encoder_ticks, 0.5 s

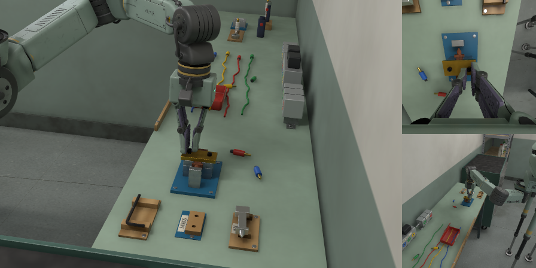R joints -63 110 78 114 -113 -92 -136, 649 14 76, 1 0 -100, -99 13 -1, 8. Torso joints 569. Base. Camera 691 -896 543, -2 90 -44, 100 5 6
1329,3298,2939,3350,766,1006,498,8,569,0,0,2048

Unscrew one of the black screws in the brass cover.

1321,3330,2957,3354,744,1035,222,5,569,0,0,2048
